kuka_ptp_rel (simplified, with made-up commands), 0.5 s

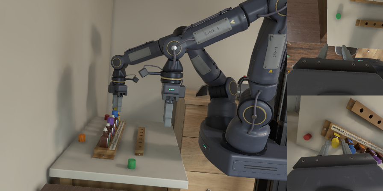R joints -38 61 -61 75 33 67 133, 569 -163 93, 0 0 -100, -51 86 0, 40. L joints -21 5 -25 114 -20 61 5, 362 279 172, 0 0 -100, -1 -100 0, 46. Torso joints 495. Base. Camera 434 1077 383, 1 -99 -17, -100 -2 8

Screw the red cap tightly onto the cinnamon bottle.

R: PTP_REL {A1 -0.24, A2 -2.25, A3 -0.26, A4 -1.89, A5 -2.28, A6 3.14, A7 -2.73}
